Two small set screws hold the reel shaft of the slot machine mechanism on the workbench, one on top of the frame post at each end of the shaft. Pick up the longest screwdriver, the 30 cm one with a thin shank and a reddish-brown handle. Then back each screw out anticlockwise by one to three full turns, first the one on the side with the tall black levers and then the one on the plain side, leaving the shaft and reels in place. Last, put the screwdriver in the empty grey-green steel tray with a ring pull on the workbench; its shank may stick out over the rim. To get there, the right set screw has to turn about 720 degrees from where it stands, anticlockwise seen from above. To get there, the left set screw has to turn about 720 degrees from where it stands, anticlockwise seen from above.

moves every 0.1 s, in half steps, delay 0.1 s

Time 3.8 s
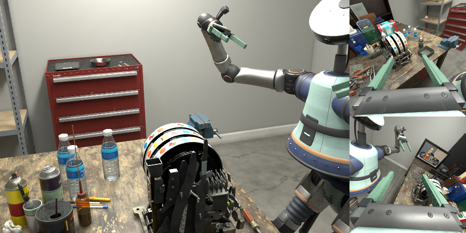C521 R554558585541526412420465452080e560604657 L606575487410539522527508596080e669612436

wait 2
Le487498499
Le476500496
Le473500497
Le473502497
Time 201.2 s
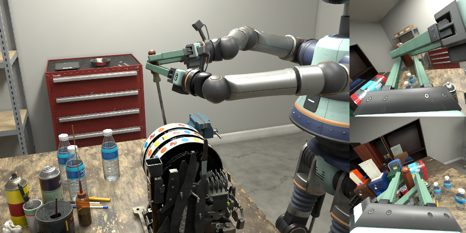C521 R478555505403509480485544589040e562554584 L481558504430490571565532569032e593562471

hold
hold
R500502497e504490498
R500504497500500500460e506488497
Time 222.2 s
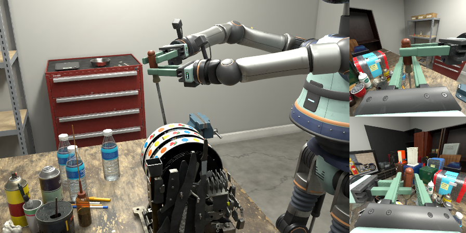C521 R479555502447503415416512553035e553552611 L480560503411506545545495589022e603547464

R497500503503522500500 L500504500497478500500
R494500503503522500465 L500504497497478500500
R496498502500518500500 L500502492500482500500e493570490
R500498500 L498500490
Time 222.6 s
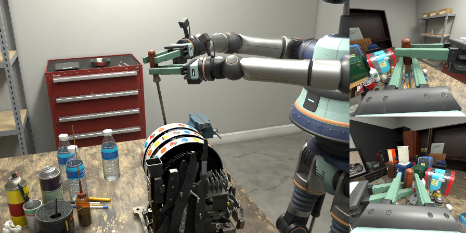C521 R479555503433506426426510567030e551562610 L480561503405508530530498595022e603560459

hold
L497502497500498500513
R503500500 L497500497
R503504500 L497498497
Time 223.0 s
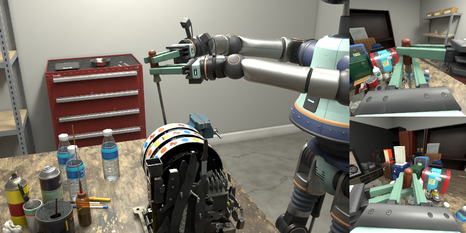C521 R479555503430505428429511570022e551563609 L480561503404508526526497597023e603565458

R501506499500496500500 L499500504501506499500
R501506499499490499500 L497502506501512499500
R500506497499486499500 L499506510503516497500
R500508497499484499500 L499508507504516498500
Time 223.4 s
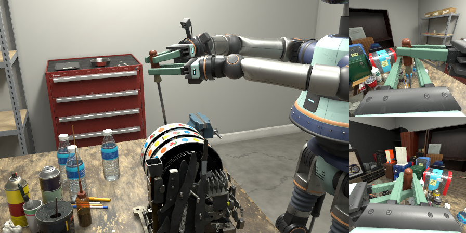C521 R479555503433504426427511567022e551563610 L480561503405508530530497595035e603561459

R501508499499484499500 L498500496503514500500
R501510499499484499500 L498496490503514500500
R501510499499484499500 L500496492503514500500
R500512497501484499500 L498502496501514499500
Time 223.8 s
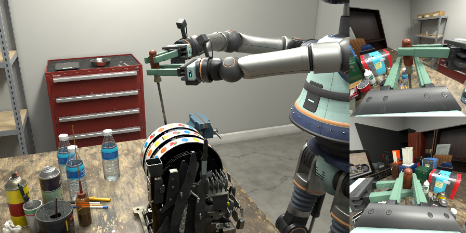C521 R479555502442503419419512558022e552559611 L480560503409507541541495591035e603545465

R499512499501484499500 L499502499501516499500
R497510500499478499500e515466476 L500500503504524498500
R499510501497472500500e509490467 L499500504504532498500e468530522
R500510500497466500500e504514457 L496502504504536498500
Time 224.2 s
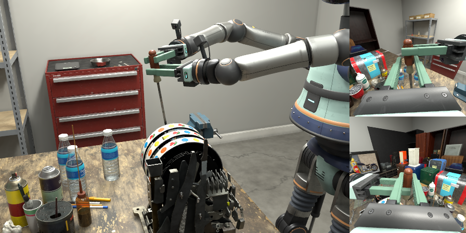C521 R479554502453501412412513546022e555549608 L480559503416506553553493585035e600543471

R503510497500470500500e502528458 L499504501506530497465
L502502504504516498500
R504510498501494501500
L497500494
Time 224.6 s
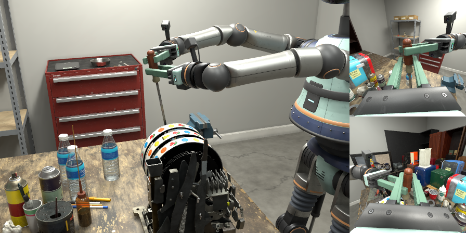C521 R479554502470499405405514529022e555552601 L480560505429505570569490571022e593552476

R501510499503498500500 L496500493
hold
R501510499503498500513 Le503506491
R503508500 L497502494
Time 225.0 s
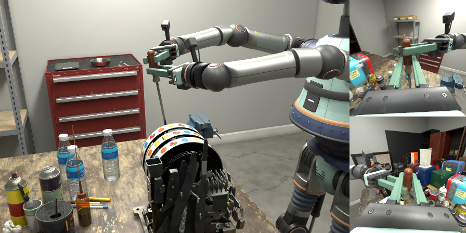C521 R479554502471499404405514529022e555553601 L481560505429505570570490571022e593553477

R500500500501504501500 L497504494499494501500
R497492500501518501500 L499506499496480502500e532470464
R496494502503530500500 L500506497494468503500
R497496500506534500500 L503508497493466502500
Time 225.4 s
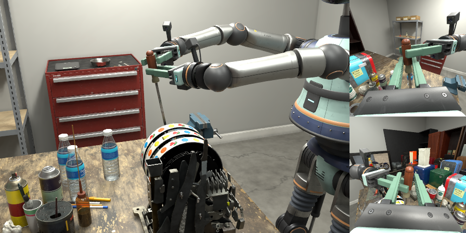C521 R479555502466500406407513534035e555551603 L480560504424505565564491576022e596551472

R500502497506530500500 L501508496494468500500
R500504497506526500500 L501508499494470497500
R497502500504524498500 L500508500494474497500
R496498504504524498500 L501508501496476499500
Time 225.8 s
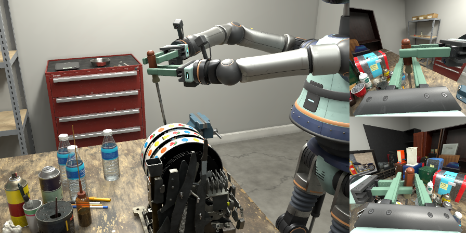C521 R480555502446503416417512554035e553554611 L480560503410506544544494590022e603548464

R496498504503526500500 L501506501496476499500
R496498502501522501465 L501504496497478500500
L501502493e497550492
L503502494500496500500e497520497
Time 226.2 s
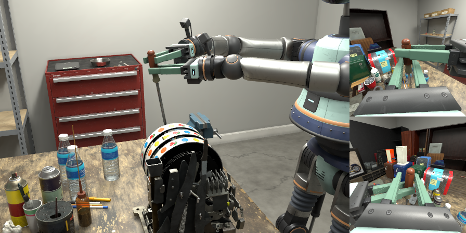C521 R479555503432506427428510569031e551565609 L480561503404508528528497596022e602561459

hold
R503500500500500500500
hold
L500502500499500499513
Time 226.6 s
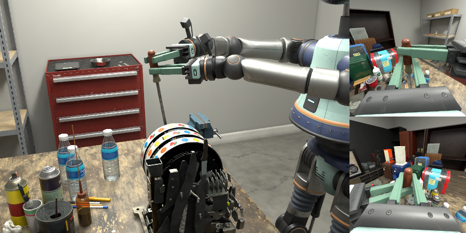C521 R479555503430505428429510570022e551565609 L480561502404507526526496596022e603564459

R501502499
R501504499499496499500 L499500504499504499500
R501506499499490499500 L500498506500510497500
R501506499499486499500 L499502510501516499500
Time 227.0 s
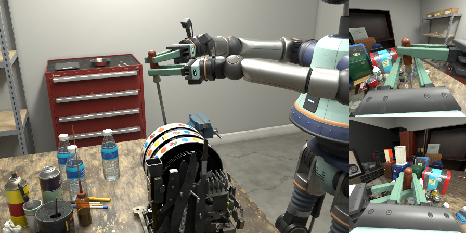C521 R479555503431505427428510569022e551565609 L480561502404508527527497596035e602563459

R500506500499484499500e502474513 L500504506503518500500
R500508497499482499500 L498502496504516498500
R500510500499482499500 L500496492504516498500
R501512499499484499500 L500496494501516499500
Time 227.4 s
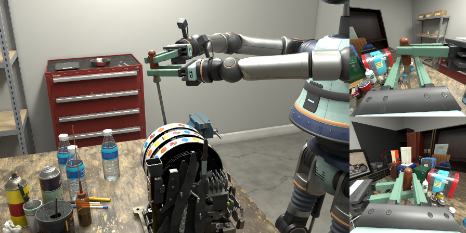C521 R479555502440504420420511560022e552560611 L480561503408507539538495592035e603549463

R499512499499484499500e515444490 L499502499501518499500
R499512499499478499500e518448475 L499502501504524498500
R497510500499472499500e516472466 L499504504504530498500e472524523
R500510500499468499500e507502460 L499502504504534498500
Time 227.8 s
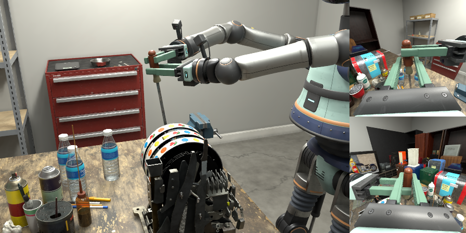C521 R480554502452501412413512547022e554550609 L480559503415506552552493585035e601543470

R501510499499468499500e502526455 L499502504504534498465e458564532
R503510500500480500500 L502502504504520498500
R503510497503492500500 L501502499503506500500
hold
